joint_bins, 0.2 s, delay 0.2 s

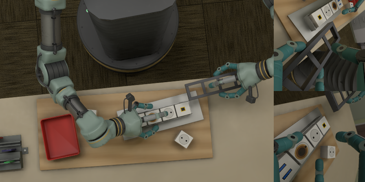R joints 50 17 -32 84 119 -104 42, 544 7 110, -6 82 -57, 84 35 41, 70, tips 0 -43 147, 37 21 147, -37 21 147. L joints 39 49 -20 100 -113 109 -87, 478 230 129, 6 -76 -65, 3 -65 76, 58, tips 0 34 147, 33 -18 147, -34 -19 147. Torso joints 317. Base. Camera 556 -69 1354, -9 2 -100, 19 98 1

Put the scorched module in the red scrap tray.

128 128 128 128 127 128 128 126 128 128 128 128 128 128 128 128 128 128 128 128 128 128 128 128 76 128 128 128 127 128 128 129 129 128 128 128 128 128
